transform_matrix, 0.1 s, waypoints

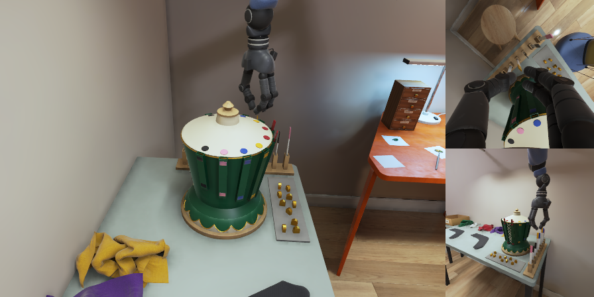R 814 -161 250, -5 -3 -100, -98 20 4, 12, tips 0 -18 177, 15 17 178, -15 16 178. Base. Camera 371 604 619, 51 -69 -52, -79 -61 3
matrix: -0.200 -0.979 -0.051 0.814 -0.979 0.201 -0.028 -0.161 0.038 0.044 -0.998 0.250; gripper: 0.012; thumb: 0.000 -0.018 0.177; index: 0.015 0.017 0.178; middle: -0.015 0.016 0.178
base: 0.000 0.000 0.000

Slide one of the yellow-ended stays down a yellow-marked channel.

matrix: -0.195 -0.980 -0.046 0.814 -0.980 0.197 -0.034 -0.161 0.042 0.039 -0.998 0.240; middle: -0.015 0.017 0.178
